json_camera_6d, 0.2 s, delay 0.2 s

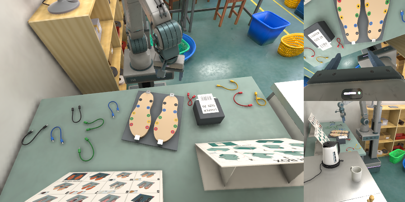R 77 -109 648, 13 40 91, -96 -16 21, 86. Camera 1516, -8 -57 -82
{"arm": {"position": [0.077, -0.109, 0.648], "rotation": [-0.231, 0.902, -0.364, -0.965, -0.164, 0.207], "gripper": 0.086}}

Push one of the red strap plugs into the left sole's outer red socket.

{"arm": {"position": [0.183, -0.084, 0.671], "rotation": [-0.446, 0.882, -0.150, -0.859, -0.376, 0.347], "gripper": 0.075}}
